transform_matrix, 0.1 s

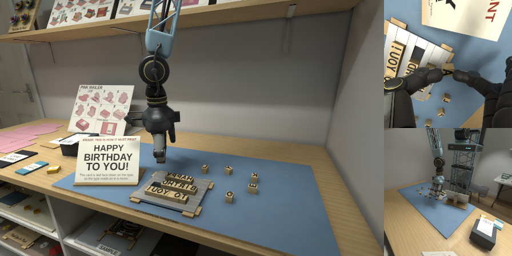R 566 71 83, 7 2 -100, 96 28 8, 16, tips 0 -21 158, 30 113 166, 0 18 160, -30 113 166. Camera 16 -167 374, 92 22 -31, 23 -97 -3
matrix: -0.278 0.958 0.073 0.566 0.961 0.277 0.021 0.071 -0.001 0.076 -0.997 0.083; gripper: 0.016; thumb: 0.000 -0.021 0.158; index: 0.030 0.113 0.166; middle: 0.000 0.018 0.160; ring: -0.030 0.113 0.166

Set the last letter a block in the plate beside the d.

matrix: -0.159 0.984 0.086 0.548 0.987 0.158 0.017 0.072 0.003 0.088 -0.996 0.082; gripper: 0.012; thumb: 0.000 -0.020 0.157; middle: 0.000 0.016 0.159
